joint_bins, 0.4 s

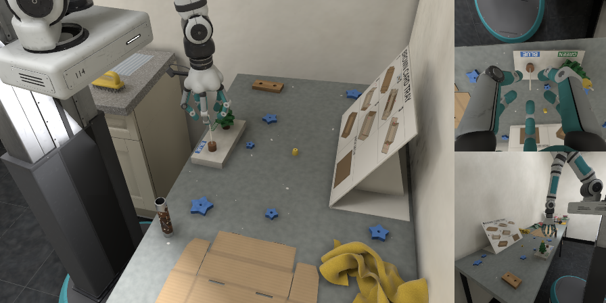R joints -40 34 138 1 7 -4, 306 212 957, 0 0 -100, 73 68 1, 53, tips 0 -35 147, 33 -11 147, 21 28 147, -20 28 146, -33 -10 147. Torso joints 868. Base. Camera 818 -552 1568, -40 66 -64, 88 46 -7

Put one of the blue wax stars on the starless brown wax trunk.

157 122 136 129 127 110 88 128 128 128 128 128 128 128 128 128 128 128 128 128 128 128 128 128 128 128
